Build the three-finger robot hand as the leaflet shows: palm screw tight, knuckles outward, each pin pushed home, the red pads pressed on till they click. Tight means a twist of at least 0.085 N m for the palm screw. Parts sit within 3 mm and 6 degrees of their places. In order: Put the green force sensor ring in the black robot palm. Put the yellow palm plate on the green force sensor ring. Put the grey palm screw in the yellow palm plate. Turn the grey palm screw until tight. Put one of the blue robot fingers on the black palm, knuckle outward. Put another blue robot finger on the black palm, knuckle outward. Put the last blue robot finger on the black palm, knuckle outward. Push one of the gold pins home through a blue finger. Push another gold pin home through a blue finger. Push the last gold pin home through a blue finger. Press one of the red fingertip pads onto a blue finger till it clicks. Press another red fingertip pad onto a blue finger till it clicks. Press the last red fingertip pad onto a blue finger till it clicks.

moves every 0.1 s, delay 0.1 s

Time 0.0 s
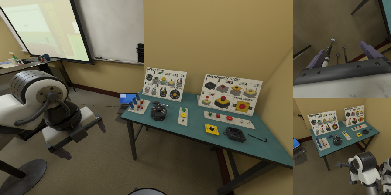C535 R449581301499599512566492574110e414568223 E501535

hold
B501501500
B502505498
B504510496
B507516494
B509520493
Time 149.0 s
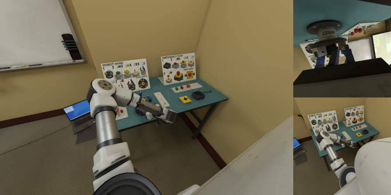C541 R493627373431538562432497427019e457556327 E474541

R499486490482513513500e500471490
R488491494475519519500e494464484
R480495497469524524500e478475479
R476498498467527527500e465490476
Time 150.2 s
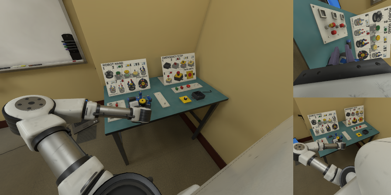C541 R467622369458556571507424565019e418553292 E474541

R476500499476535531500e478501459
R476499499478536531500e481499459
R475500499479537531500e486497461
R476500499481536531500e487501463
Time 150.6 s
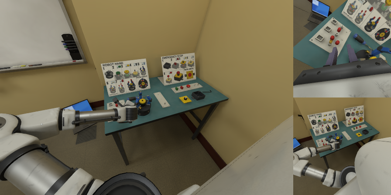C541 R458622369467562571562457566030e411552275 E474541

R478502499482535529500e490501467
R481507500486529523500e495498477
R485511502490521517500e496506488
R491516504495512510500e496513498
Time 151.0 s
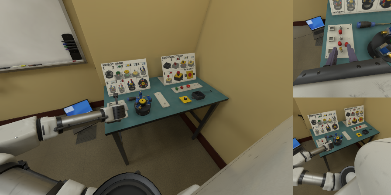C541 R449625369474566570593498536030e408553265 E474541

R496519504498505504500e497515504
R498515504e499511506
R499510502e500508505
R500505501500500500500e500505503
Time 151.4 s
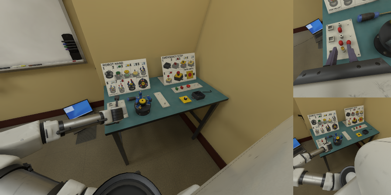C541 R448631370475566570594500534030e407558267 E474541

hold
hold
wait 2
R499502502500500500494
R498504503
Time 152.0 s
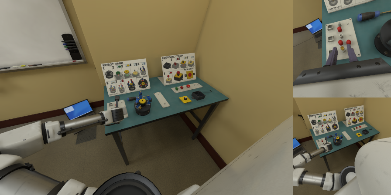C541 R449631371475566570594500534030e407558267 E474541

R498508505
R497511506499500500500
R497512506
R497510504
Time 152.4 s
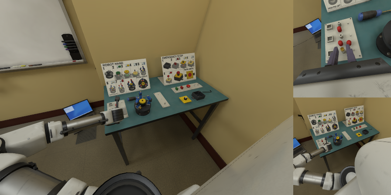C541 R447635373475567570594501534024e407561269 E474541

R499507502500500499500
hold
R500501500
hold
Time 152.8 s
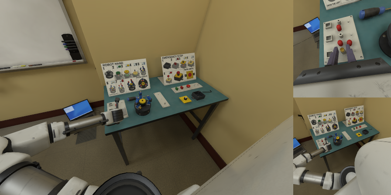C541 R447637374475567570594500534024e406563270 E474541

R500500500500500500476
hold
hold
hold
hold
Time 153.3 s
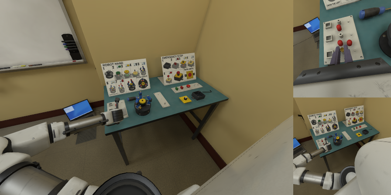C541 R447637374475567570594500534011e406563270 E474541

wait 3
R500497500
R500492500
R501484500
R502477499501498498500
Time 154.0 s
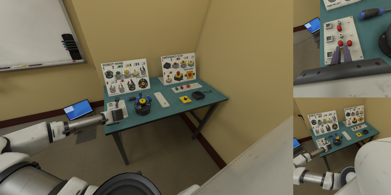C541 R447635374475567570594500534011e407560269 E474541

R506473496503494491500
R511474492505488483500
R517481487507480472500
R523488483508474464500
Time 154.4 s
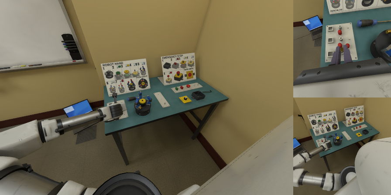C541 R451624370480568570584476548011e405561263 E474541

R527493481508470459500
R528495481507468457500
R529496481506467456500e499555492
R530497482504466456500e503553498
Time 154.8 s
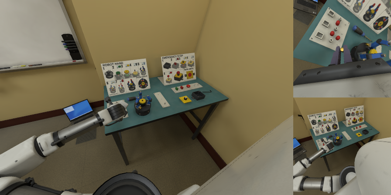C541 R461621363489570571536436569011e403583258 E474541

R532499486502466456500
R536502492500466456500
R540506499498466457500
R544509505496465458500
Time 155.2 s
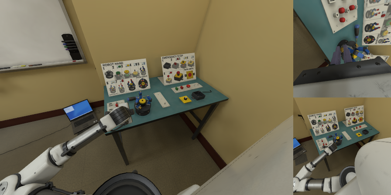C541 R475621358501572570458437565011e408607264 E474541

R546511509495466459500
R544511512494467461500
R537512515495473468500e535539528
R530513517496480476500e529527521
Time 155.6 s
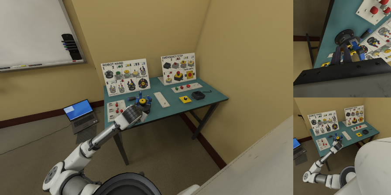C541 R494626362511574566408482535011e423627279 E474541

R519511518497488486500
R510508517499494493500
R504504513500498498500
R502502508
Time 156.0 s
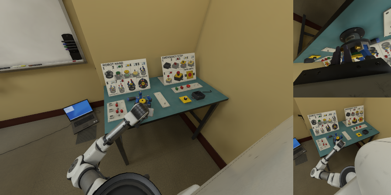C541 R501630369514574566402501520011e429631284 E474541

R501500504
hold
hold
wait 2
R500500501
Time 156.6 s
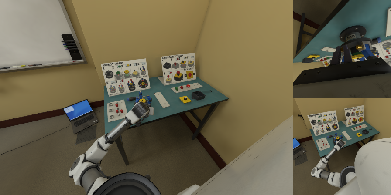C541 R501630371514574566402500520011e429631285 E474541

R499500502
R499500503
R500500504501499500500
R501500505
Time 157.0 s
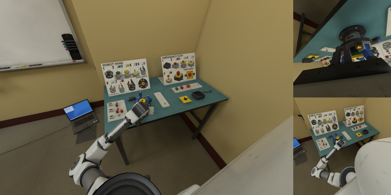C541 R501630372514573566402500520011e430631285 E474541

R501500505
R500500505
R501500506
R501500506
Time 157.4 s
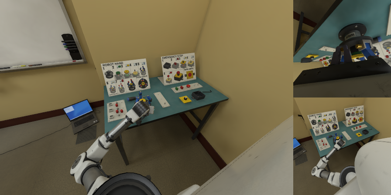C541 R502630374514573567402500520011e430631286 E474541

R501500506
R501500506
R501499506
R501500506
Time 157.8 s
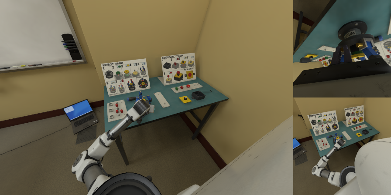C541 R502630377513573567402500520011e431630288 E474541

R501500506
R501500506
R501500506
R501500505
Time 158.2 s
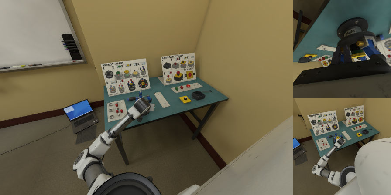C541 R503630379514573567402500520011e432630290 E474541

R501500504
R500500500
hold
hold
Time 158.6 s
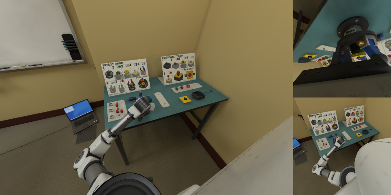C541 R503630380513573567402500520011e432630290 E474541

hold
hold
hold
R500500501
R500500501500500500514
R500500501500500500509
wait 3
R499498497
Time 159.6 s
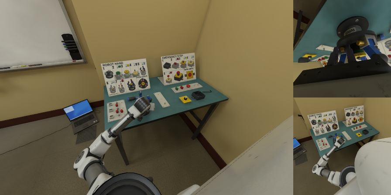C541 R503630380513573567402500520020e432629290 E474541

R498496493
R496490486499499498500
R493485481499497496500
R488482479498492490500
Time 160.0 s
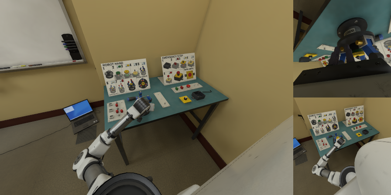C541 R501627376514573566402502519020e430630288 E474541

R483481481496487483517
R478484486492481475500
R475488490490477469500e508519483
R473490492488474467500
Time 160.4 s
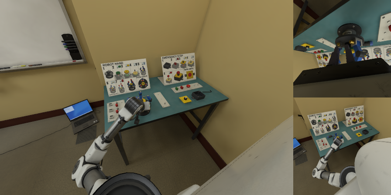C541 R494620369521574564405531496020e432637281 E474541

R472490493487474467500
R472490493485474468500
R472491493484474469500
R472493495482474469500e502503496
